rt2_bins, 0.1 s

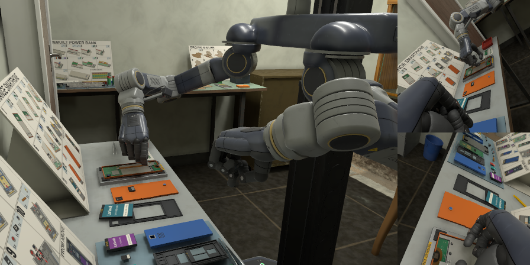R 439 -53 30, -13 2 -99, 23 97 -1, 10, tips 18 29 106, 17 65 108, 7 43 74, -10 40 66, -21 39 59. L 367 312 135, 12 -31 -94, -33 88 -34, 0, tips 21 -44 80, 18 -47 124, 6 -44 75, -10 -40 66, -22 -39 60. Base. Camera 611 757 380, -36 -88 -30, -93 36 3

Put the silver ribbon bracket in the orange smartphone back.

0 126 124 126 128 128 142 226 128 128 128 128 128 128 128 128 128 128 128 128 128 128 128 128 128 128 128 128 128 255 128 128 128 128 128 128 128 128 128 128 128 128 128 128 128 128 128 128
